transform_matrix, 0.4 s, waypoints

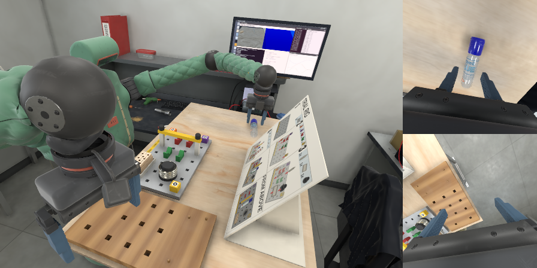R 628 -686 1276, 0 0 -100, -31 -95 0, 110. L 844 55 1135, -1 0 -100, 100 7 -1, 52. Base. Camera 817 -861 1581, -20 83 -52, 96 27 6
right matrix: 0.951 -0.308 -0.002 0.628 -0.308 -0.951 -0.003 -0.686 -0.001 0.004 -1.000 1.276; gripper: 0.110
left matrix: -0.073 0.997 -0.005 0.844 0.997 0.073 -0.001 0.055 0.000 -0.005 -1.000 1.135; gripper: 0.052
base: 0.000 0.000 0.000

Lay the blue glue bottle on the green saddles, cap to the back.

right matrix: 0.951 -0.309 -0.001 0.628 -0.309 -0.951 -0.003 -0.686 0.000 0.004 -1.000 1.276
left matrix: -0.073 0.997 0.000 0.846 0.997 0.073 0.007 0.053 0.007 0.000 -1.000 1.098
